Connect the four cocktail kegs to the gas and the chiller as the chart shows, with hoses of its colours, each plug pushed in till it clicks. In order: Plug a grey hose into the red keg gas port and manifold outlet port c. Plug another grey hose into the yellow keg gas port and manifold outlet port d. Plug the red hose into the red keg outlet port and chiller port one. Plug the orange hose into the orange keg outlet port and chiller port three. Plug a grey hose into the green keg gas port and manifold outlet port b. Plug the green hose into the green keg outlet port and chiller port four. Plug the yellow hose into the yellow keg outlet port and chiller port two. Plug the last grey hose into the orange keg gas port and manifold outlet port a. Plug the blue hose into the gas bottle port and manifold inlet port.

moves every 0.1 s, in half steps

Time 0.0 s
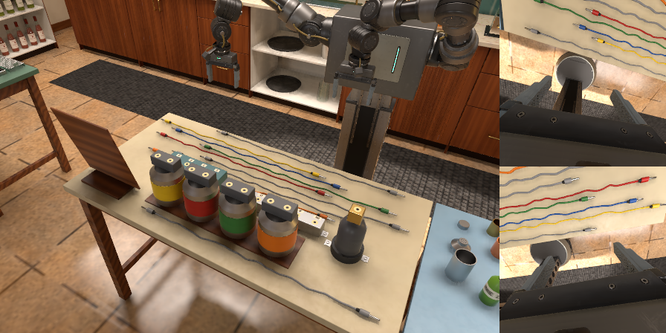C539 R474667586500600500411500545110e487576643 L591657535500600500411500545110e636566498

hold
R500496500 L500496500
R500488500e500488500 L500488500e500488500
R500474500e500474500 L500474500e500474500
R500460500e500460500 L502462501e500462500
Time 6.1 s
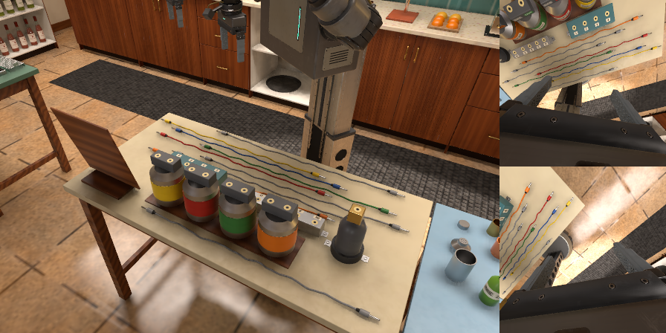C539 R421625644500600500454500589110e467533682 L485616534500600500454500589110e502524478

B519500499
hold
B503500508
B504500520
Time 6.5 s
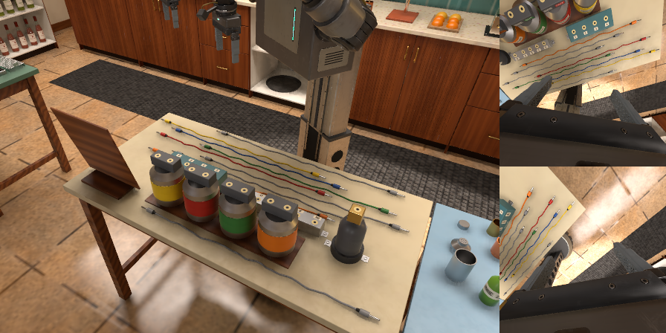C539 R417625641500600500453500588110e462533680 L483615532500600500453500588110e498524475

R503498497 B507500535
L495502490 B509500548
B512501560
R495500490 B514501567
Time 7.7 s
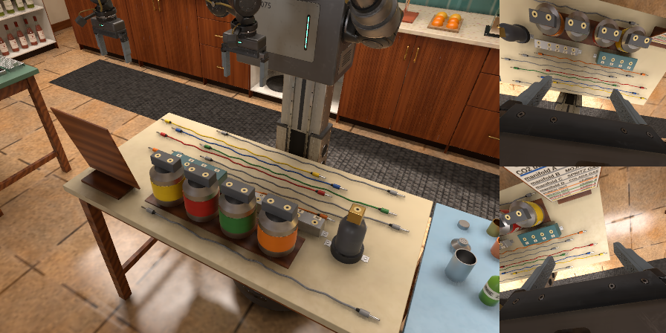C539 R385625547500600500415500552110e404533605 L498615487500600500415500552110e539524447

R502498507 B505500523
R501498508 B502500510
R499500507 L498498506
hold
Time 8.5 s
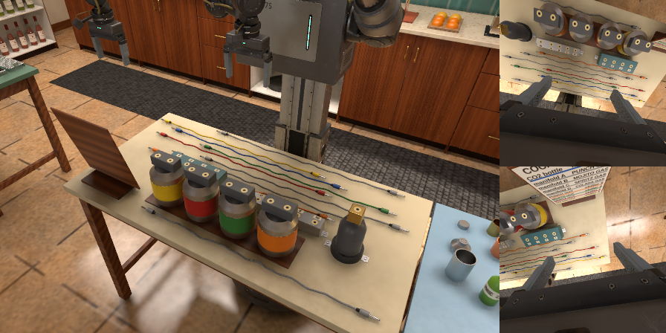C539 R385625543500600500413500550110e402533599 L499615486500600500413500550110e542524446

hold
hold
hold
hold
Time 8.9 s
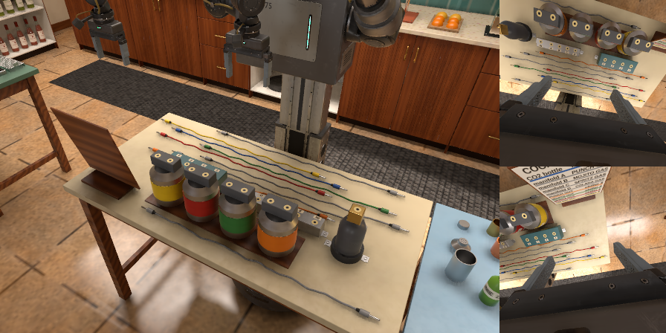C539 R385625543500600500413500550110e402533599 L499615486500600500413500550110e542524446

hold
L498500499502498501500
L492500501506494505500
L483498501512488510500
L472498499518482516500
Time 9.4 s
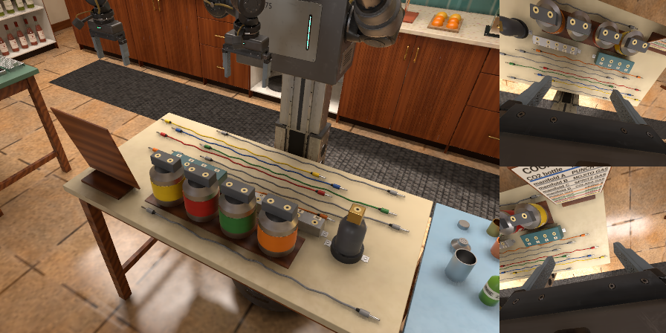C539 R385625543500600500413500550110e402533599 L497615486497600503411496546110e544525444

L463496494524474521500e528546443
L454494489532464525500e537562429
L447492478539454528500e549576421
L441490465543446529500e560588417
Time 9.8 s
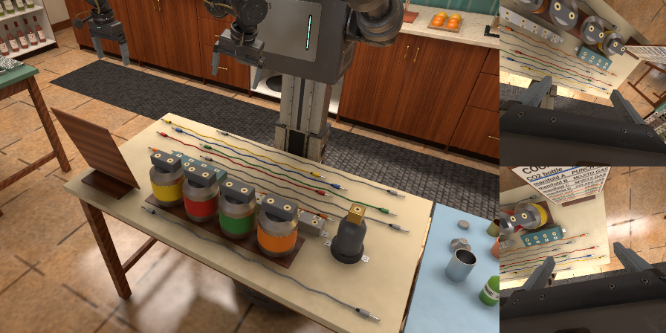C539 R385625543500600500413500550110e402533599 L489614485479596520406475522110e551536431

L441488446548438530500e572602417
L442490424553428530500e586618418
L451496397555420528500e598626429
L463508371557410525500e610636439
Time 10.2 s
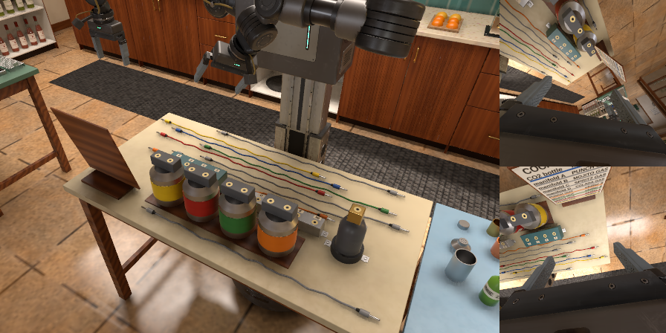C539 R385625543500600500413500550110e402533599 L477612471448579533415459467110e566558415

L482522342560404522500e623638455
L506540321560398520500e633636471
L539562301558394515500e643634491
L572580296555392513500e648622509
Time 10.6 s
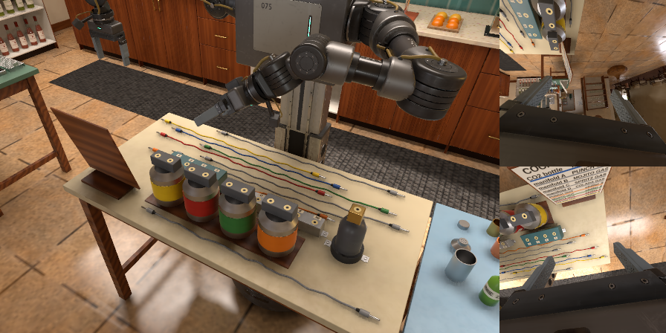C539 R385625543500600500413500550110e402534599 L477619437421559516464477410110e591584409

L609600293550392509500e648608527
L641614302547392506500e645588540
L672618318540394503500e643570552
L698620337534396500500e636552559
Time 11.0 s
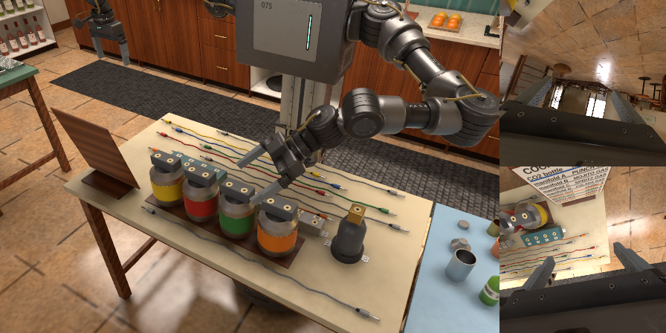C539 R385625543500600500413500550110e402533599 L502640399422557476535508407110e619602416

L712610363525404498500e625534563
L717598388518412497500e614516564
L712580413514420496500e598504561
L695562435507430495500
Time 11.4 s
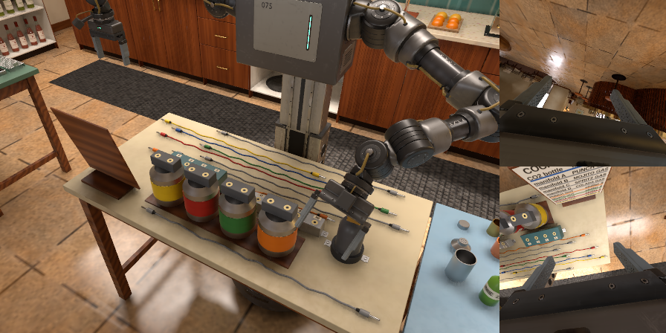C539 R385625543500600500413500550110e402533599 L543660375448564444582519445110e642606428

L675548453505438494500
L648534466501450493500
L617522477500462494500
L583512487498474496500
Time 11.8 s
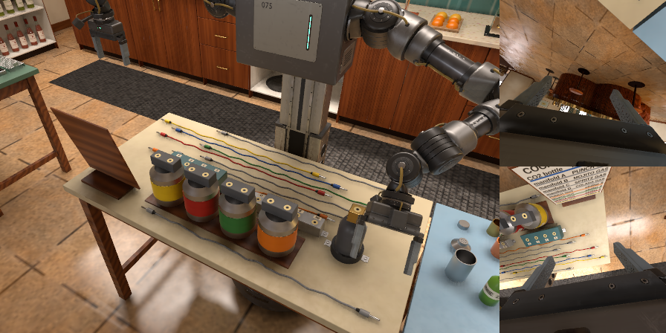C539 R385625543500600500413500550110e402533599 L574667368472567431596517478110e653603436

L551506493500484497500
hold
hold
hold
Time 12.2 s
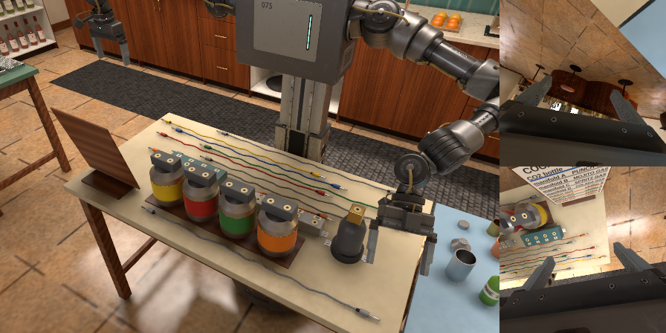C539 R385625543500600500413500550110e402533599 L580668367478567429598516485110e655602437

hold
L500500500
hold
R498502499497500500500
R497504495493498499500
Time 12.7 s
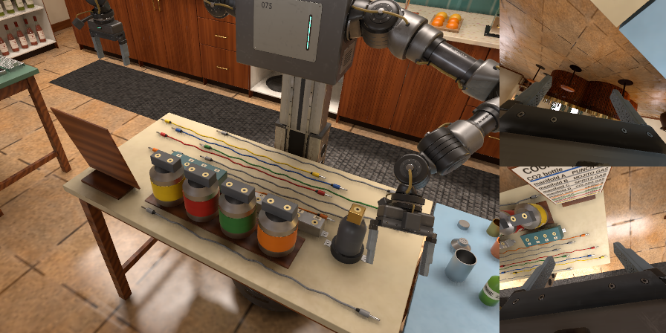C539 R385625543500600500413500550110e402534599 L580668367478567429598516485110e655602437

R492510491487496500500e499516520
R490514487483494501500e499522528
R490516481477494502500e498530533
R489518472473492501500e496542541
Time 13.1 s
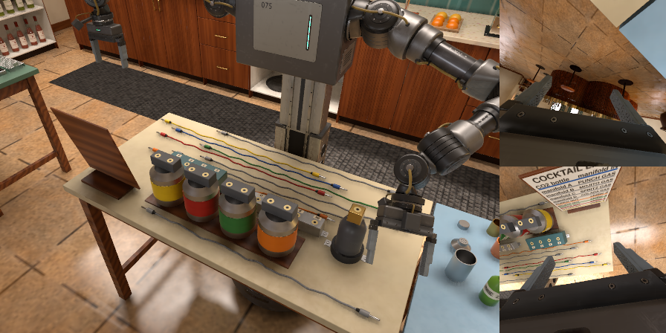C539 R384627540500599489412505546110e401538604 L580668367478567429598515484110e655602437

R487520463467492501500e495552543
R486524451463490503500e492562543
R488524440459488505500
R490520428457486508500
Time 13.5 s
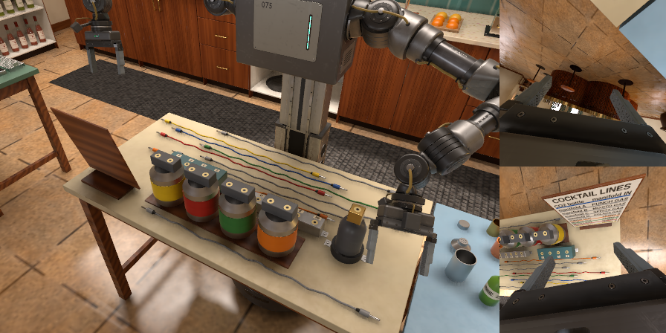C539 R381632531500594466409514538110e400549612 L580668367478567429598515484110e655602437

R492516417455486509500e486586525
R496508404453486512500e484592515
R500502389450486512500e482596503
R506492379450486515500e478592489
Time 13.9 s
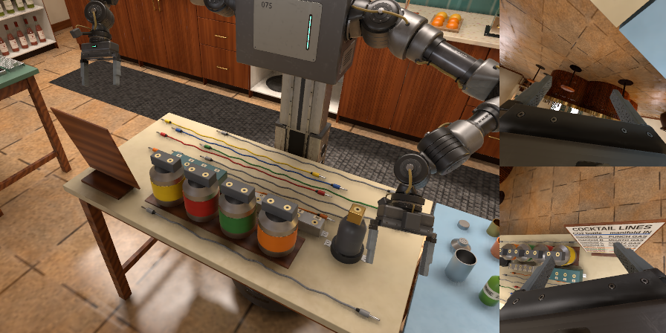C539 R380634513499579438404517524110e397567615 L580668367478567429598516484110e655602437

R513480371452484516500e475586471
R518466365452484519500
R527460365452486519500e472572447
R534446366453486521500e474560435 Le503504503
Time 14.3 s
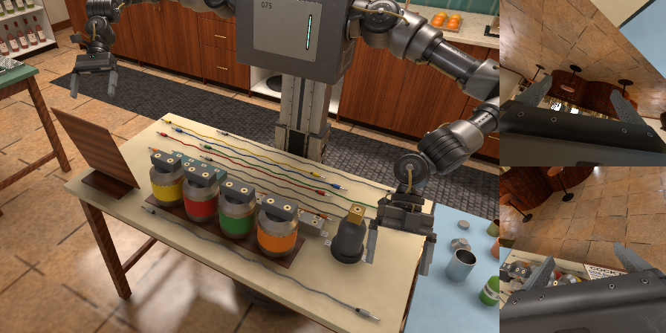C539 R383629488499555416401511508110e392584608 L580668367478567429598515485110e655602437

R538434369458488522500e473544427
R543426376461488524500e475536418
R548422383464490524500e477520417
R551422394468490522500e481508412
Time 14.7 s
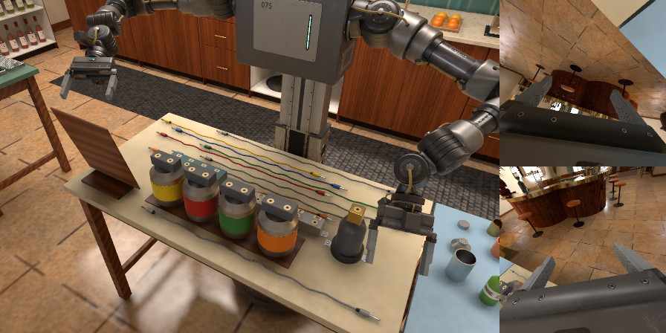C539 R392615463500531405400496499110e387591592 L580668367478567429598515485110e655602438

R552420405470492522500e484500418
R552422418473494522500e487490423
R549426431476494522500e492486427
R545432441479496519500e492476438
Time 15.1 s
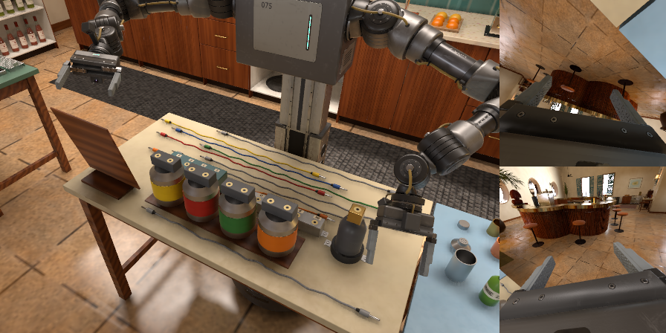C539 R402600446502513401402481496110e384589576 L580668367478567429598515485110e655602437

R539442452483496517500e497480442
R533450462485498514500e498476453
R528460471490498512500e499480465
R520470480492498509500e500484476
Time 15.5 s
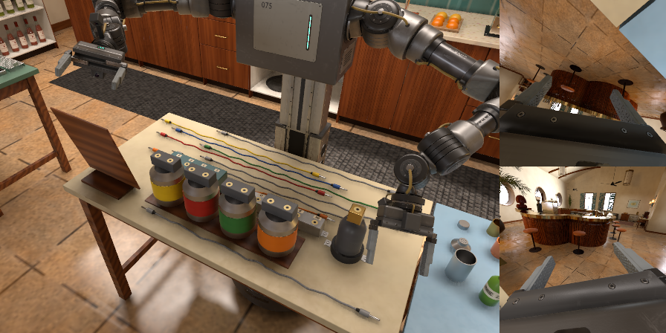C539 R409590437503503400405470496110e383585567 L580668367478567429598515485110e655602437

R513482488495498506500e500492484
R507492495
hold
hold
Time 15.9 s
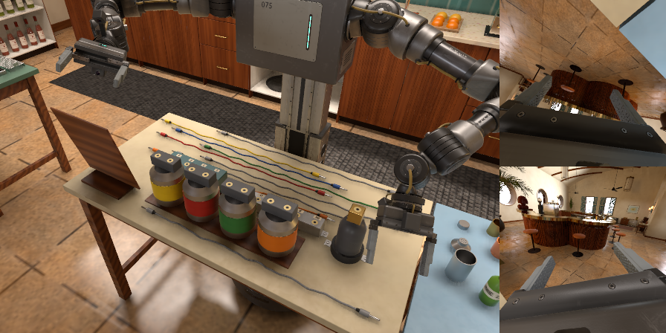C539 R410588436504501400405468496110e383584564 L580668367478567429598515484110e655602438

R499512502500502503460 L499510502499498502460
R500528500499504507460 L497522503499496502460
R503552497500508516460 L495534503500490503460
R504570493502512525460 L490538502499482504463
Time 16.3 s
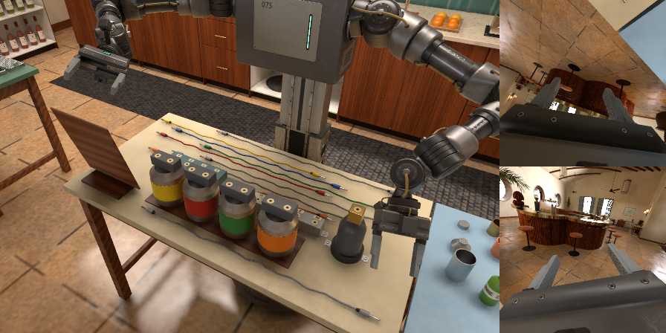C539 R411594436500501400408461500083e384587564 L580673367480567428598517489073e654605437

R506582490507516532460 L486540504499480504500
R508584488510516535460e507536464 L485538505497480503500
R511588491514516536472e508534462 L486538507499480502500
R512592495517516536500e510538464 L488538508497482500500
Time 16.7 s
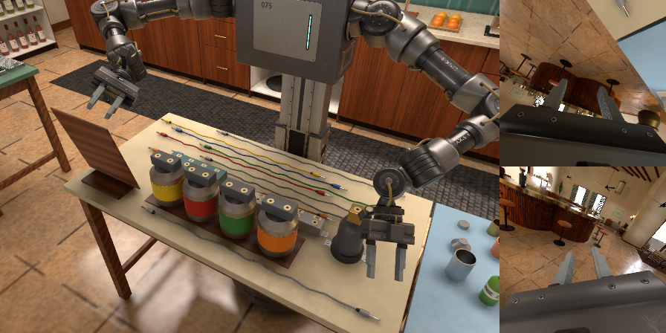C539 R412611433488507401420440505033e385594557 L577680368489566425598519502058e649612436

R515598497520516533500e514546459 L488536508497484500500
R514600499524516531500e517546456 L488538508498484499500
R514602502525516529500e518546460 L485536508500484500500
R515602505526516528500e522548456 L488536508500484500500
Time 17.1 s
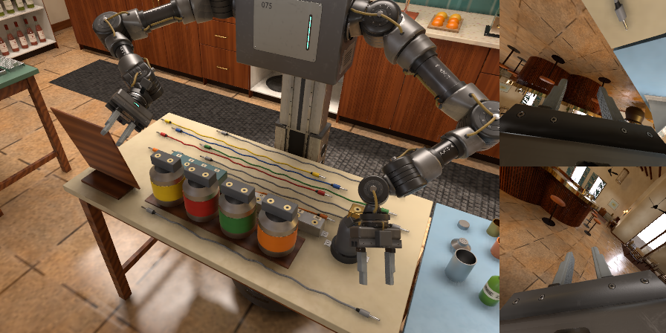C539 R415631433476519405435424502033e388603550 L574688370497565424597519513058e643619435

R515606510530516526500e524548457 L489536509500486500500
R515606513532516525500e526548457 L491538511500486500500
R514604517533516523500e528544458 L491538511501486498500
R513604519534516519500e529540457 L492534509501484498500
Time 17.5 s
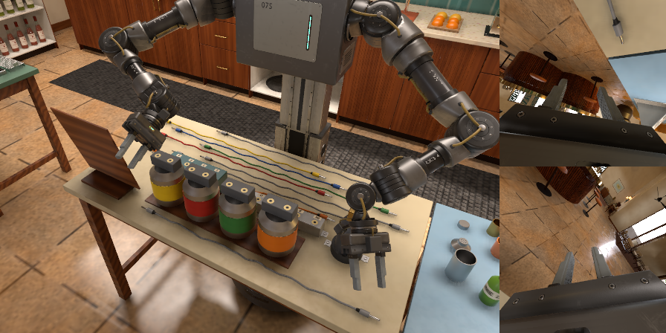C539 R418652436462533414448415490033e393612541 L572695371505565425596518522058e637626434

R510600522535516517500 L493532508503484500500
R509600526537514516500 L496532507504484501500
R506596529538514511500 L499532507504484501500
R505592531538514508500 L499530507504484501500
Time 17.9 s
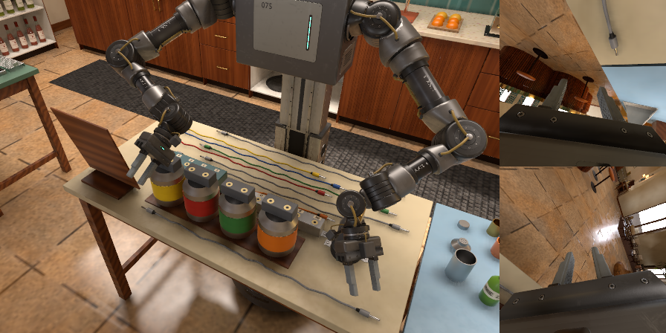C539 R419671441450549428454415474033e398620536 L572702373513567427593518533058e632632435

R504586532540512505500 L499528507507484501500
R504582535541510504500 L502526507509482502500
R497576537541510501500 L505524507509482502500
R498570536541510498500 L505522507510482503500
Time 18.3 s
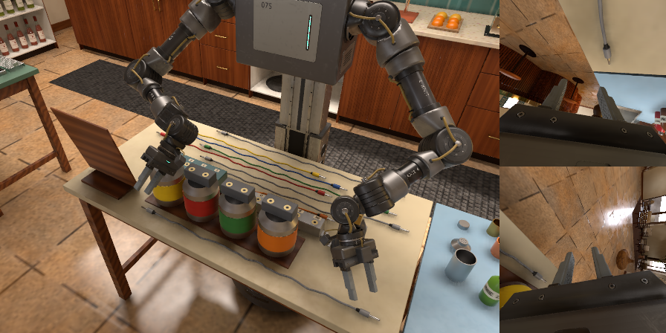C539 R419687448445565448454424455033e408639541 L572707374520571433588517545058e628640439

R496566536542508497500 L505522504510482503500
R494560534541506495500 L507520504510480503500
R494554534541504493500 L507518504512480505500
R494550534540504490500 L507516504513480503500
